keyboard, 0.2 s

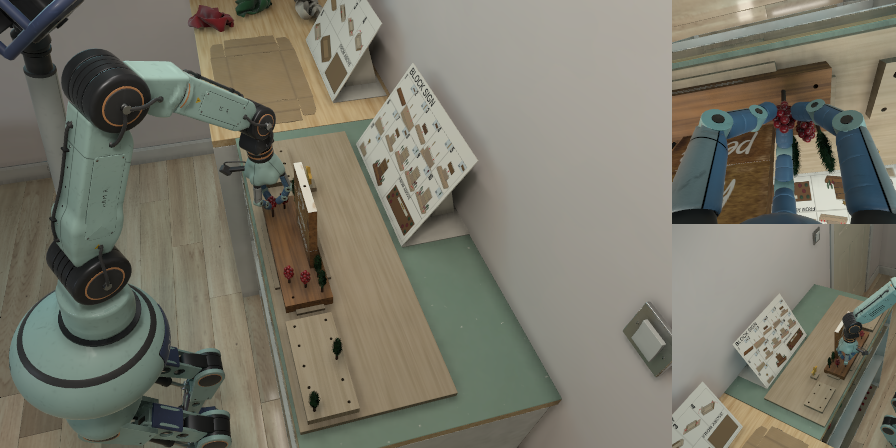R -141 931 912, 9 100 2, 43 -6 90, 17, tips 0 -16 146, 14 8 145, -14 9 146. Base. Camera 1033, 2 74 67, 100 -2 0

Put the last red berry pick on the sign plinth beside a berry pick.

> f6 x14
